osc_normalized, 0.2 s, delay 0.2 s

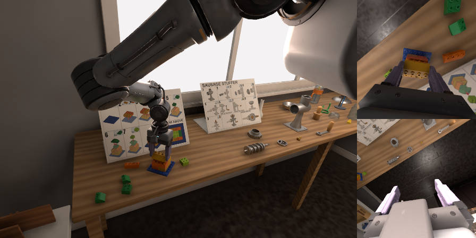R 428 -346 544, 0 0 -100, 0 -100 0, 94. L 358 381 79, 0 0 -100, 44 90 0, 62. Base. Camera -302 386 595, 88 -10 -46, -9 -99 5

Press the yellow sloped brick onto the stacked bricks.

[0.000, 0.000, 0.000, 0.000, 0.000, 0.000, -1.00, 0.000, 0.001, -0.019, 0.000, 0.000, 0.000, -0.12, 0.000, 0.000, 0.000]
